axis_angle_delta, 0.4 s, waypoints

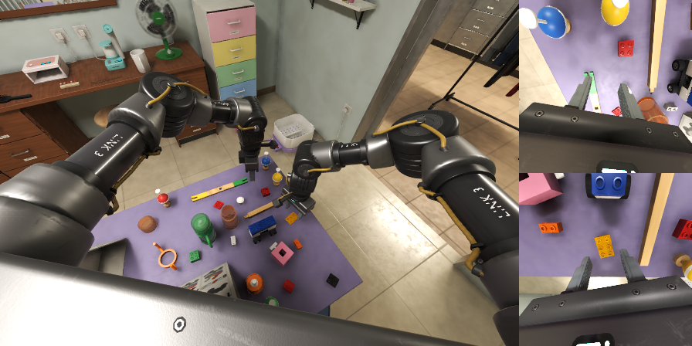R 483 -59 62, 0 0 -100, 64 77 0, 50. L 601 122 108, -1 0 -100, -97 -23 1, 46. Base. Camera 124 13 750, 60 10 -80, 16 -99 0

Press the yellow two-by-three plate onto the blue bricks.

right position: 0.0 0.1 -0.5; rotation: 0.12 -0.78 0.61 0.7; gripper: 4.9
left position: 0.7 0.1 0.0; rotation: 0.02 -0.49 -0.87 0.8
base: 0.0 0.0 0.0
